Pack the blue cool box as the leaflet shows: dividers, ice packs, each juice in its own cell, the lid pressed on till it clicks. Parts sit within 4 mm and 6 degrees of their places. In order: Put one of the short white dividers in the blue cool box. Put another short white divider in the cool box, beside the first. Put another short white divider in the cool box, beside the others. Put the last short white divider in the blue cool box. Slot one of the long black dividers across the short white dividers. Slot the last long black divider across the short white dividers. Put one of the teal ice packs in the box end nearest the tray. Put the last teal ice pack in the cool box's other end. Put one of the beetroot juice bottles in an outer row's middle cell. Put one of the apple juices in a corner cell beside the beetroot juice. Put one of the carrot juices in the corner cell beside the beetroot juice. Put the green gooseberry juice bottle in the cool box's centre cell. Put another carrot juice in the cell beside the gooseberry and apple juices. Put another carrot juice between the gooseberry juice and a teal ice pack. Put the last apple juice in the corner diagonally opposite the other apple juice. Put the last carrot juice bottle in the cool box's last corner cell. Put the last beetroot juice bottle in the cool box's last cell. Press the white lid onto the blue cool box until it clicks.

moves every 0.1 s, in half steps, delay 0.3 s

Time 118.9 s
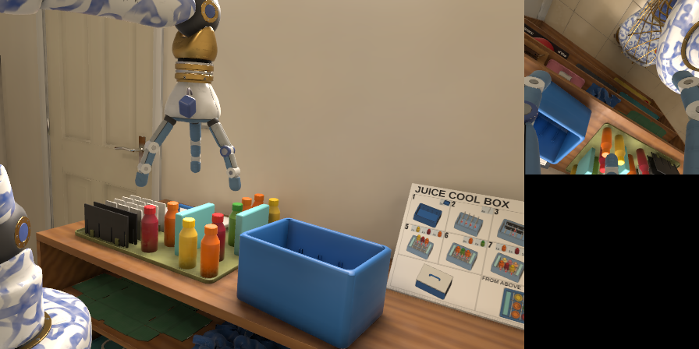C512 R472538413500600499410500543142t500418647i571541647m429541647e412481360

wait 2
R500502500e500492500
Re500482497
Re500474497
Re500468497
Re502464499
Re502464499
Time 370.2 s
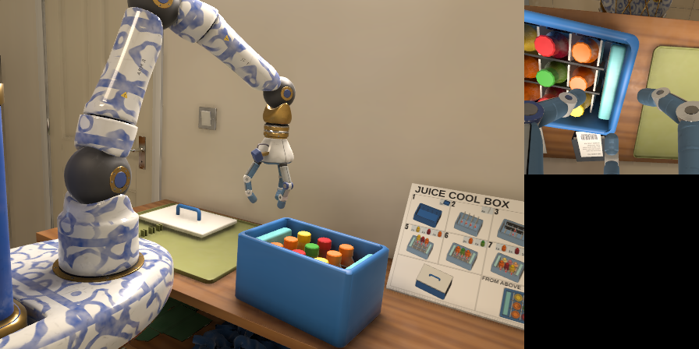C512 R508567489499600499440500580067t500459646i536521647m464521647e446465455

R496538510500476500500
R496522504500488500500
hold
hold
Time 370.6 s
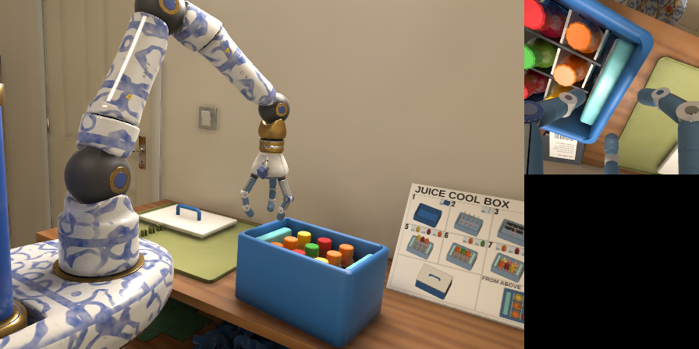C512 R506576492500600499423500564067t500459646i536521647m464521647e448467460

hold
R501516501
R504534501
R504542501
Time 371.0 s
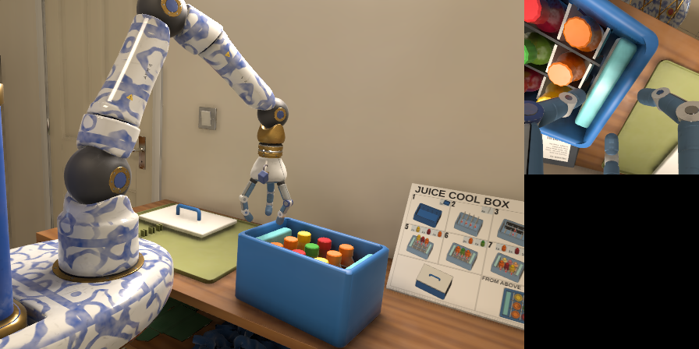C512 R506577492500600500423500563067t500459646i536521647m464521647e448467460

R503544500
R503540500
R501534501
R493520507
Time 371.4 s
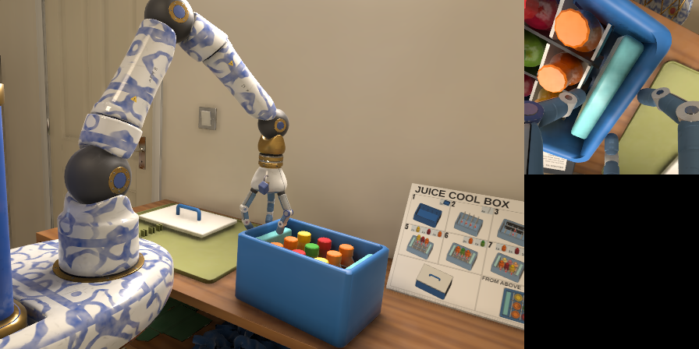C512 R507586492500600500423500563067t500459646i536521647m464521647e452470464

R484506513
R482500513
R486500511
R487500510
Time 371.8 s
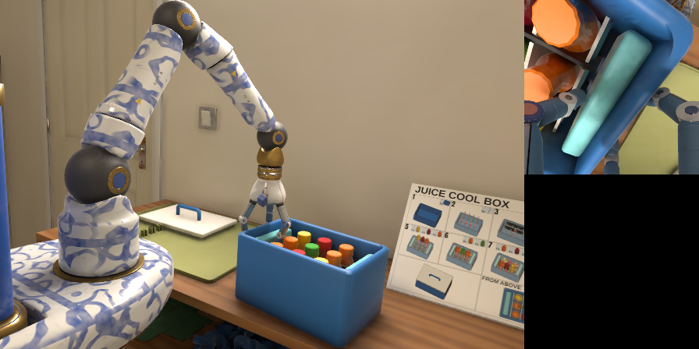C512 R506591494500600500423500563068t500457647i536521647m464521647e453472467

R487500510t500508500
Rt500511499
Rt500514499
Rt500516498
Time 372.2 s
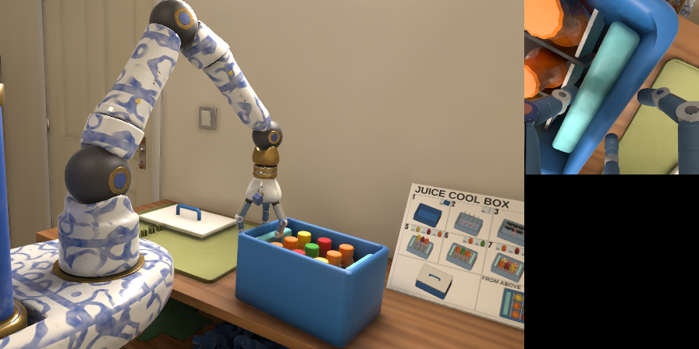C512 R504591495500600500423500564074t500449647i536521647m464521647e452472467

Rt500518498
Rt500520498
Rt500521497
Rt500523497
Rt500524496
Rt500524496
R490500507t500525495
Rt500526494
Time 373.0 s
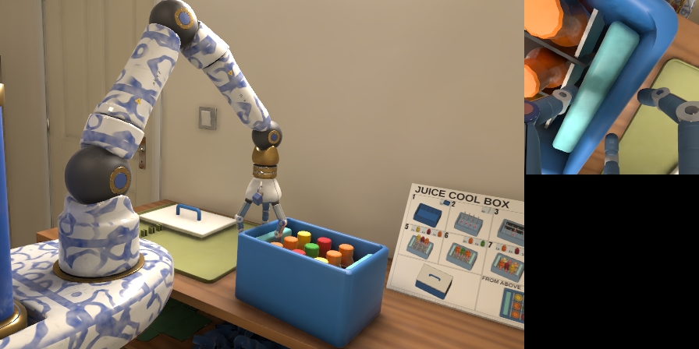C512 R504591495500600500423501564072t500451647i536521647m464521647e452472467

Rt500527494
Rt500528494
R490500510t500528493
R490500513t500529493
R493500516t500529493
R493500518t500530492
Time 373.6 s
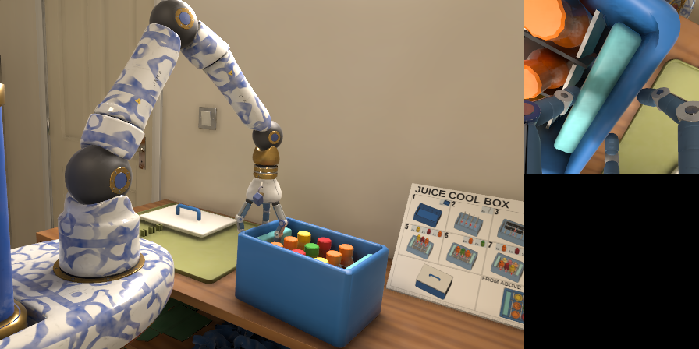C512 R505591494500600500423501564071t500453647i536521647m464521647e452472467

Rt500530492
R492498517t500531491
Rt500532491
hold
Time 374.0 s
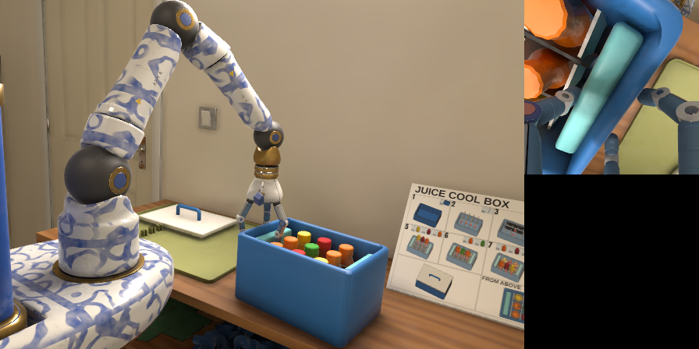C512 R505591495500600499423501564070t500454647i536521647m464521647e452472467

Rt500532491
Rt500533490
R492500520
Rt500533490
Rt500533490
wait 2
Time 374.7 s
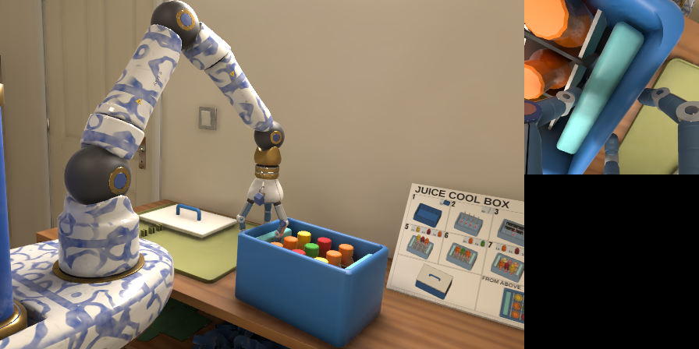C512 R505591495500600499424501565069t500456647i536521647m464521647e453473468

R490498521
R492498523t500533489
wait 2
Rt500533489
hold
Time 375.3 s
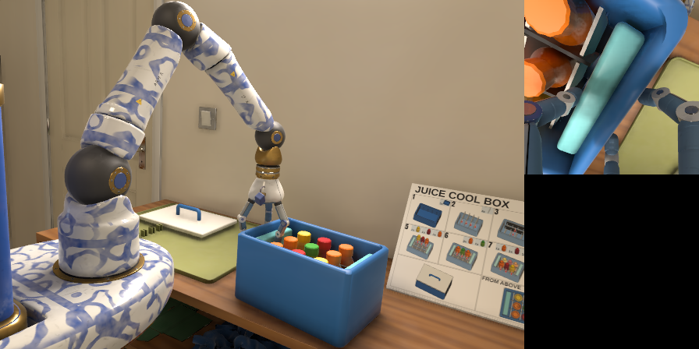C512 R506591495500600499424501565069t500456647i536521647m464521647e453473468

R489498517t500530490i503502500m497501500
R493498510
R496498504t500529491i503502500m497502500
R500498500t500525492i504502500m497502500
R503496497t500522493m497502500
R500496500t500518494
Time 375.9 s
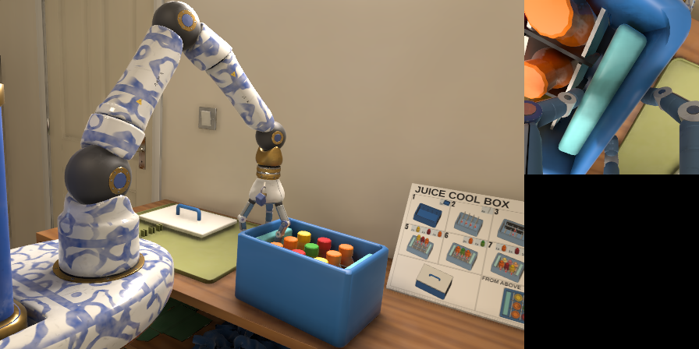C512 R506591494500600500423500564070t500460646i538522647m461522647e453473467

Rt500514496
Rt500510497
Rt500508498
Rt500506498
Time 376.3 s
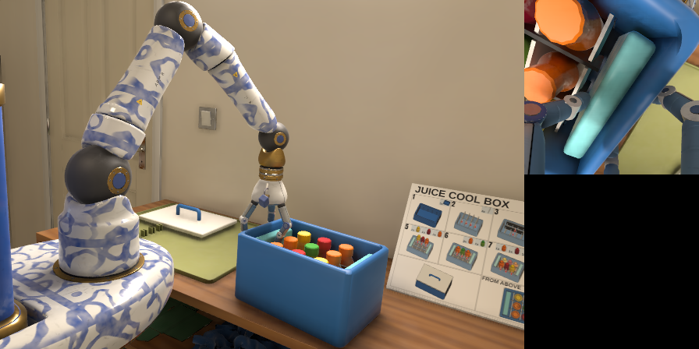C512 R507591493500600500423500564071t500465645i541524647m459524647e454473467

Rt500504499
Rt500502499
Rt500500499
Rt500499500
Rt500498500
Rt500497500
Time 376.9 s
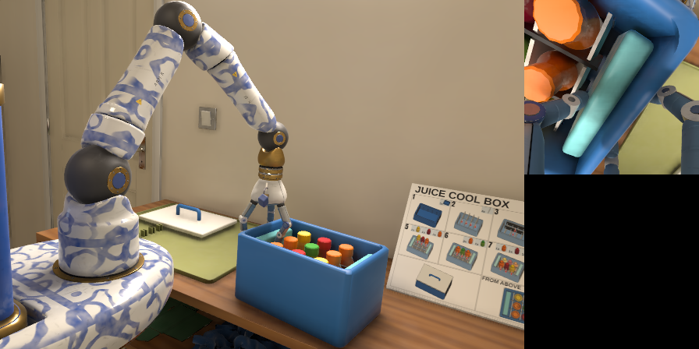C512 R507591493500600500423500563073t500462645i541524647m459524647e454473467

Rt500496500
Rt500495501
R500494500t500495501
R497478500t500496501
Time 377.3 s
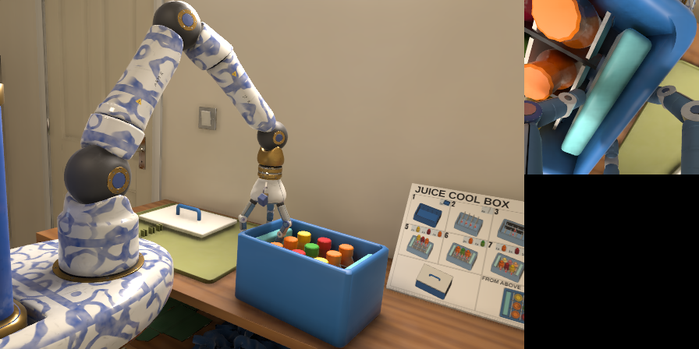C512 R507591494500600500423500563076t500458645i541524647m459524647e454472467

R496458501
R494438509500502500500
R485434524501510499500t500504500i497498500m503498500
R465460555504522499500t500510500i492495500m508495500
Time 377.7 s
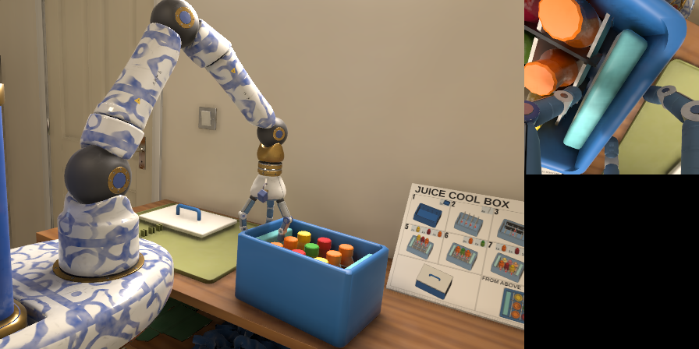C512 R506586494500600500423500563079t500453647i541524647m458524647e452470464

R448488581504530499500t500512500i490494500m510494500e468502521
R444500591506532497500t500512500i490494500m510494500e468508533
R444500591507534499500t500512500i489494500m511494500e469508531
R444498588508534500500t500506500i494497500m509495500
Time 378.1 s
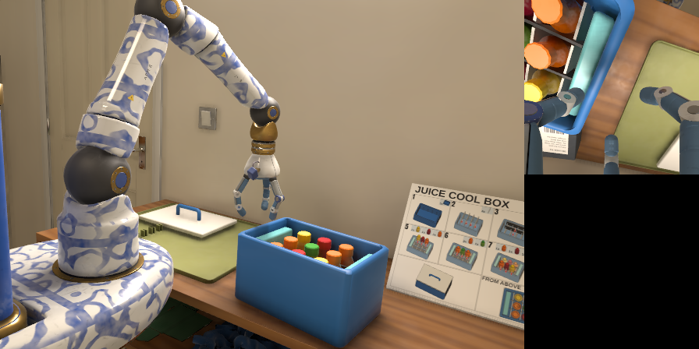C512 R500577505502600502433500574064t500461647i535520647m465520647e445468463

R444498588508534500500t500504500i495498500m505498500
R442498589508534500500t500504499i496497499m504498499
R442500589508534500500t500501500i500499500m501500500
R442500589508534500500i499499500
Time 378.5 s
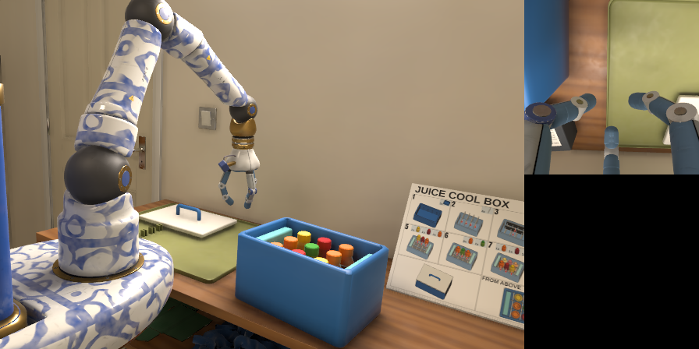C512 R487576525504600506455496589042t500471647i526515647m475514647e438471471

R442498589510534501500t500499500
R444498588511534500500e461528540
R444498588510534501500m500499500e459532541
R442498589511534503500e463536540
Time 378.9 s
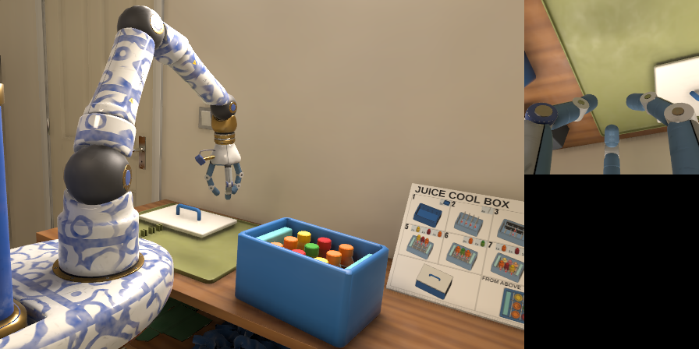C512 R475576546507599510480491598039t500473647i524514646m476514647e431475479

R444500588511534503500
R444500588510532501500
R442498589511532503500
R444498591511532503500
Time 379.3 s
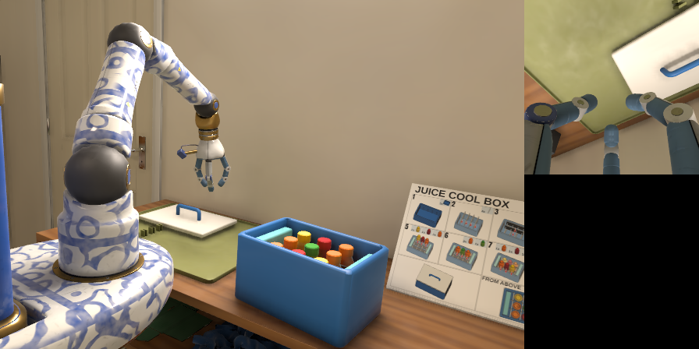C512 R462576566510598515507484599038t500473646i524513646m476513647e422484489

R445500589511534503500
R445500589513534504500
R448498584513530504500
R459500567510524504500
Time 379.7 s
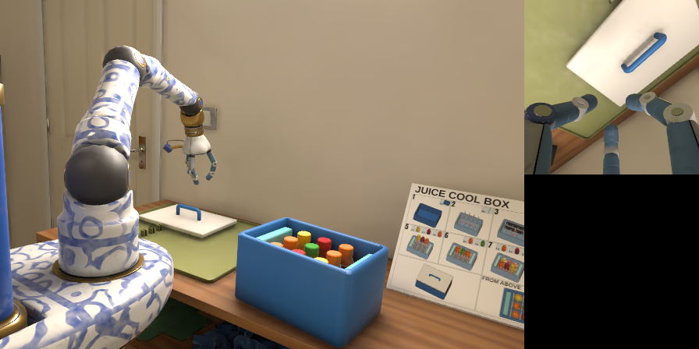C512 R449576586513597519532478592038t500473646i524513646m476513647e417497499

R472500545508516503500
R489500523
hold
R503498500501500501500
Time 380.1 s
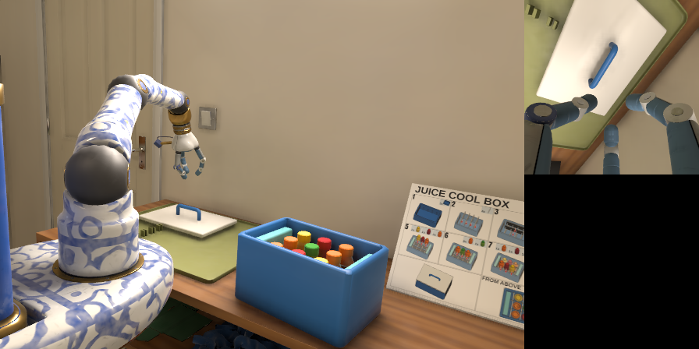C512 R440576601515596523549473583038t500473646i524513646m476513647e417512507

hold
R503506500
R503524500
R503546500
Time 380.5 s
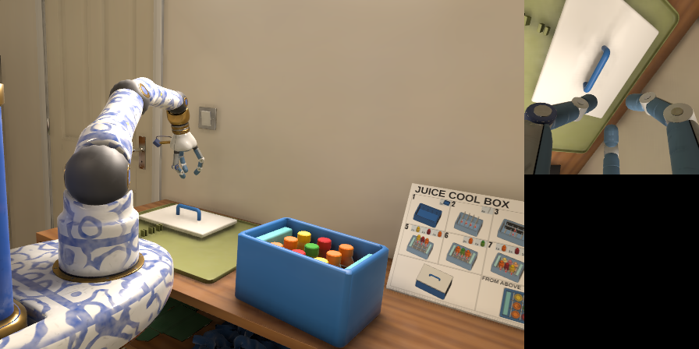C512 R440576602514596523550473582038t500473646i524513646m476513647e417512507

R503564500
R506574500
R506576500500502500500
R504572499
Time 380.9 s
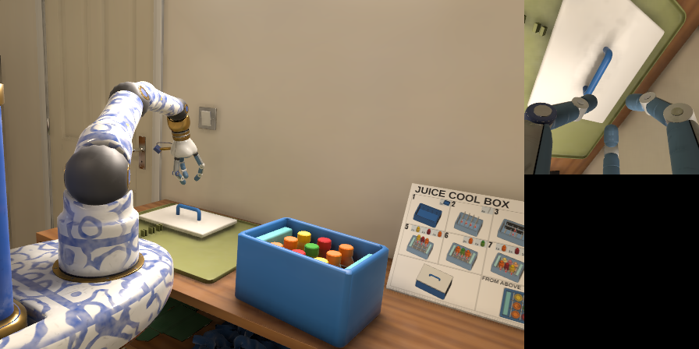C512 R440585602514596523550473582038t500473646i524513646m476513647e416515508

R503558500e492528506
R503540500
R501518499
hold
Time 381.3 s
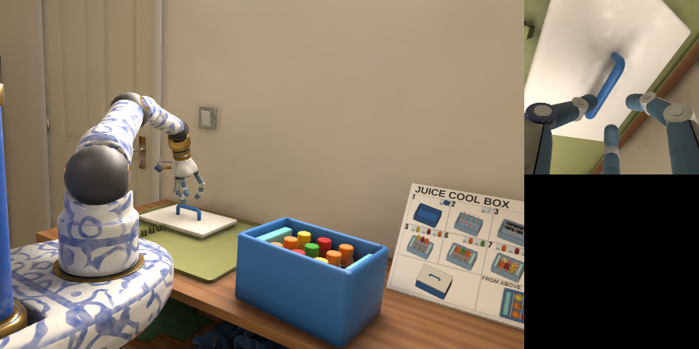C512 R441601602514596523550473582038t500473646i524513646m476513647e416521510

hold
R499500501
hold
hold
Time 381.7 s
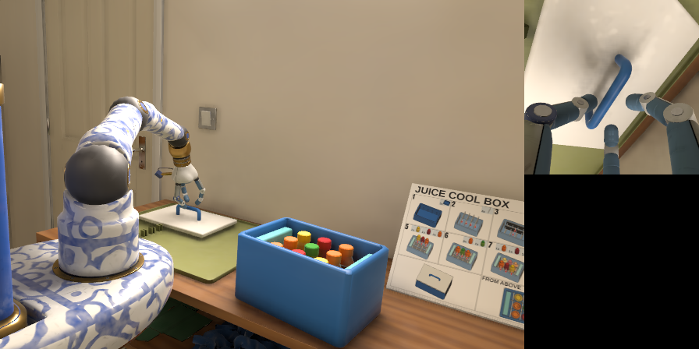C512 R441603602514596523550473582038t500473646i524513646m476513647e415522510

R500514500t500503500i498499500m503499500
R500528500t500505499i493496498m507496498
R500520500t500501500i498499500m502499500
Rt500504500i497498500m504498500
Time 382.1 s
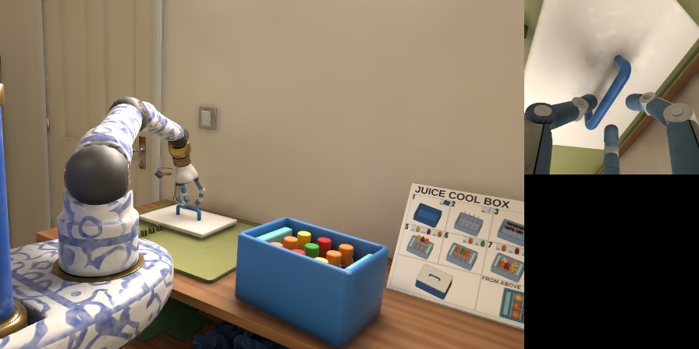C512 R441605602514596523550473582037t500473646i523513646m477513647e416523510

Ri498499501
R500500500t500504500i497498500m504498500
Rt500504500i496498500m504498500
Rt500504500i496498500m504498500
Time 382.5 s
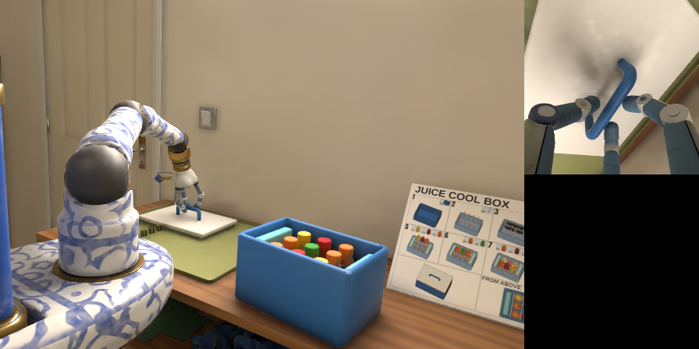C512 R441607602514596523550473582027t500478646i519511646m481511646e416525511

Rt500504500i501500500m504497500
Rt500504500m505497500
Rt500499500m505496499
Rm506495499
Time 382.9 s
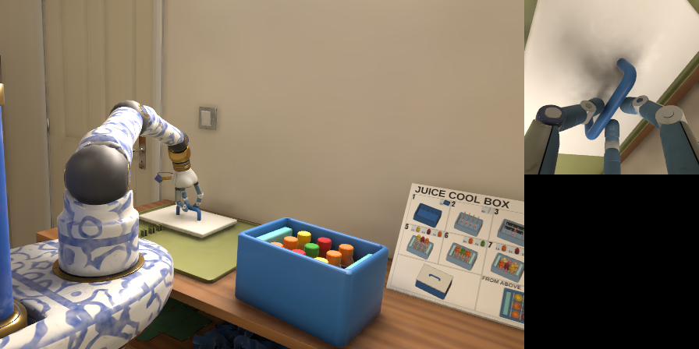C512 R441607602514596523550473582021t500483647i517510647m485510647e416525511

Rm506495499
Rm506495499
Rm506495499
Rm507495498
Ri499500500m506495498
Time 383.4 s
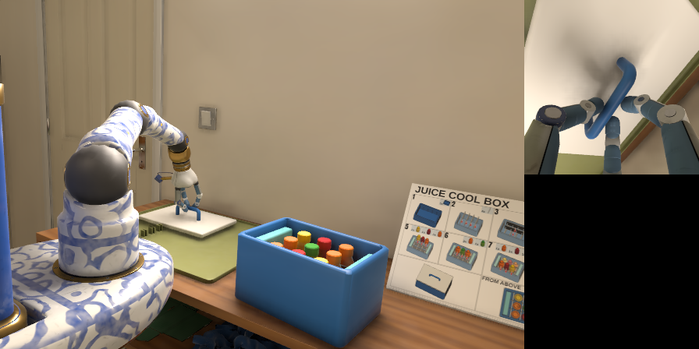C512 R441607602514596523550473582020t500481647i518510646m488508648e416525511

Rt500512495i486492493m516489489
Rt500522488i474486483m527482477
Rt500527484i471483478m531479470
Ri478486482m527480473
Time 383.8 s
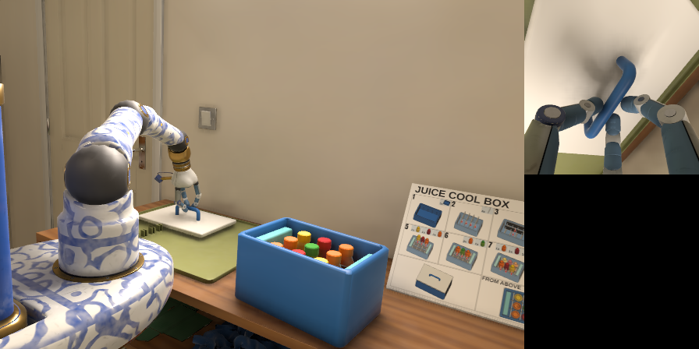C512 R441607602514596523550473582018t500480647i518510646m492507648e416525511

Rt500526485i478486483
R501498499
hold
R500494500
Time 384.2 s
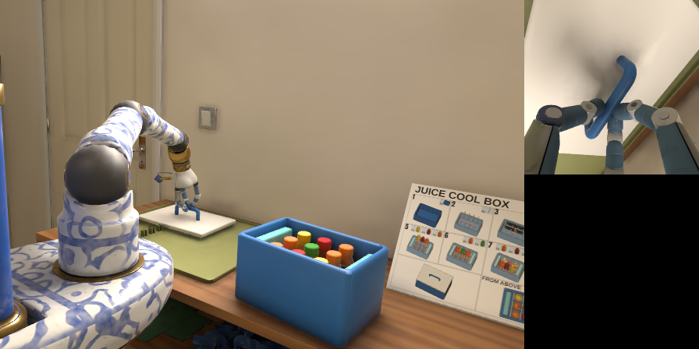C512 R441608602514596523550473582007t500483646i508506642m498506645e416525511

R500476500
R500454500
R499434499
R499416499501500499500
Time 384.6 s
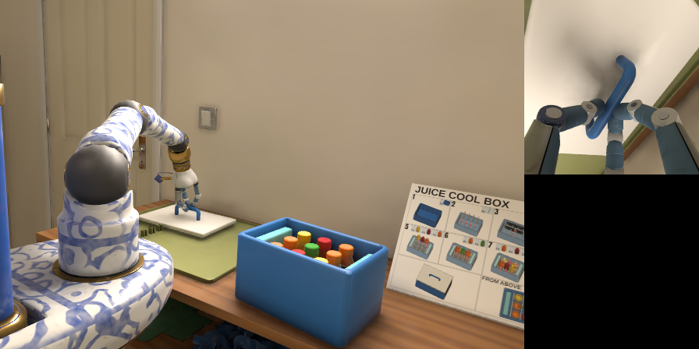C512 R441607602514596523550473582007t500483646i508506642m498507645e416524510

R501404499
R500398497501500501500
R500396497
R504398493
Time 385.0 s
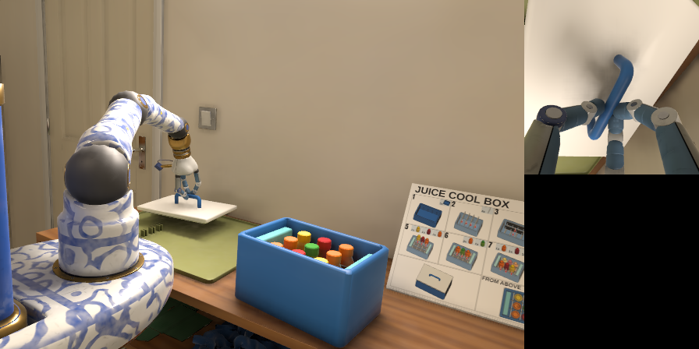C512 R441591602515596524550472582007t500483646i509506642m499507645e416515508

R520416472501502499500
R537438443
R546464422500504500500e481418445
R552486414e486426443
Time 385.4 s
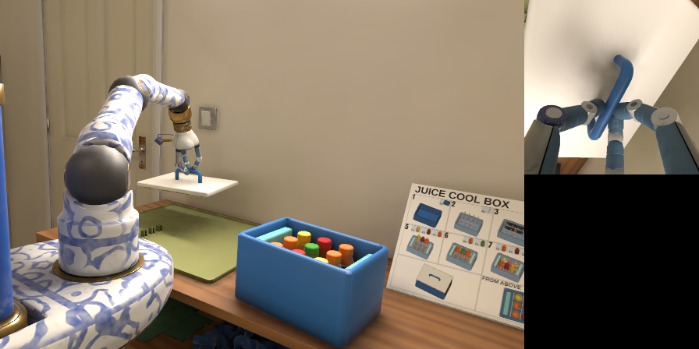C512 R442569601514596525550471581007t500483646i509506642m499507645e417505503

R553496412500504500500e497432443
R556498409500506500500e504440445
R556496409
R555496411497504500500
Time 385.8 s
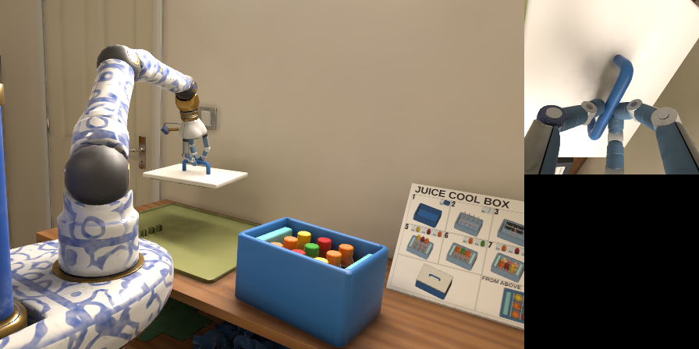C512 R452563584515595526552470580007t500483646i509506642m499507645e415487490

R555496411497506500500
R555496411500506500500
R555496411500504500500
R556496409497504500500
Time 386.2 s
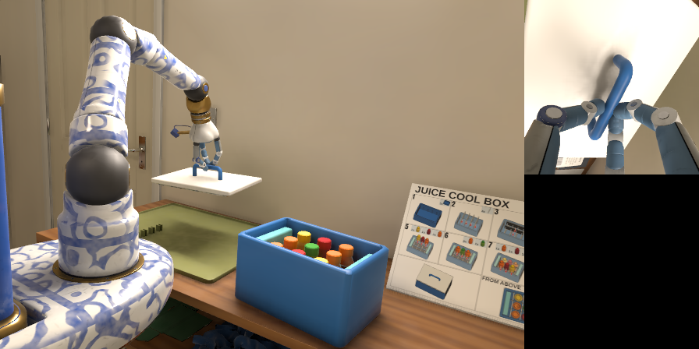C512 R464562563515595526555470578007t500483646i509506642m499507645e418475478

R558498411497504500500m525479474
R556498412500504500500
R555496411500506500500e521478450
R555496411e520480455
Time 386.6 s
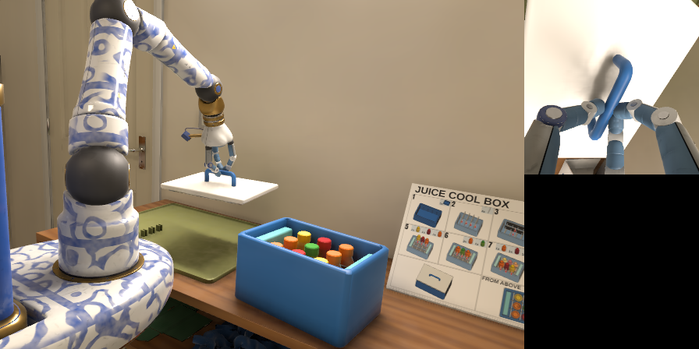C512 R476562543516595526557470576007t500483646i509506642m499507645e424468465

R553496412500504500500
R556496412500506500500
R555496411
R552496416497504500500
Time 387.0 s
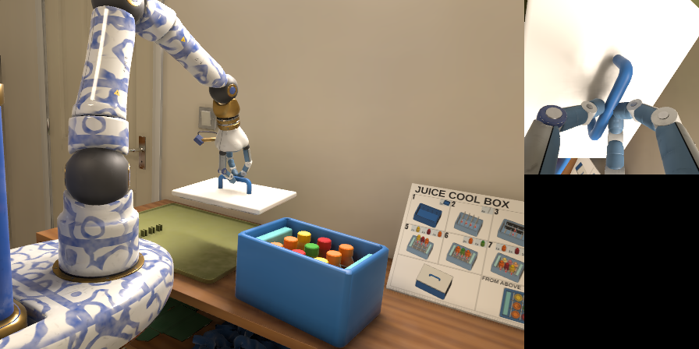C512 R488562524516595526560469574007t500483646i509506642m499507645e430463453

R544496431499504501500
R532498450500504500500
R517498474
R504498493
